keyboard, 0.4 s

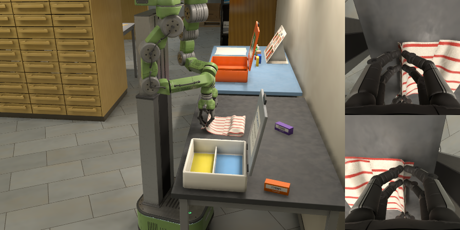R 165 886 1906, 0 100 0, -98 0 20, 0, tips 18 -5 147, 18 11 147, -18 9 147, -18 -7 147. L 198 883 2078, 0 100 -1, 98 0 -21, 0, tips 18 5 147, 18 -11 147, -18 -9 147, -18 6 147. Base. Camera 939, -1 40 92, 100 3 0

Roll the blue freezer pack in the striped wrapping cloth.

R> d52 r50 s11 L> d54 r51 s11
